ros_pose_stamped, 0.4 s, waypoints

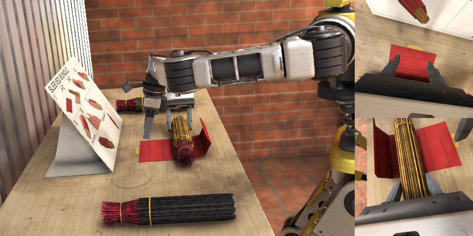R 520 -51 32, -30 55 -78, 88 48 0, 57. L 563 92 70, 19 11 -98, 48 -88 0, 70. Base. Camera -47 1108 544, 42 -84 -35, -90 -43 -5
right_pose: {position: {x: 0.5200, y: -0.0511, z: 0.0315}, orientation: {x: -0.479, y: -0.813, z: -0.169, w: 0.286}}
right_gripper: {position: 0.0571}
left_pose: {position: {x: 0.5635, y: 0.0923, z: 0.0704}, orientation: {x: -0.963, y: -0.247, z: -0.105, w: 0.028}}
left_gripper: {position: 0.0699}
base: {forward: 0.0000, left: 0.0000, turn_left: 0.000}

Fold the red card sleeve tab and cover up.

right_pose: {position: {x: 0.5192, y: -0.0513, z: 0.0262}, orientation: {x: -0.479, y: -0.813, z: -0.167, w: 0.285}}
right_gripper: {position: 0.0300}
left_pose: {position: {x: 0.5975, y: 0.1107, z: 0.0277}, orientation: {x: -0.963, y: -0.248, z: -0.102, w: 0.025}}
left_gripper: {position: 0.0723}
base: {forward: 0.0001, left: 0.0001, turn_left: 0.000}
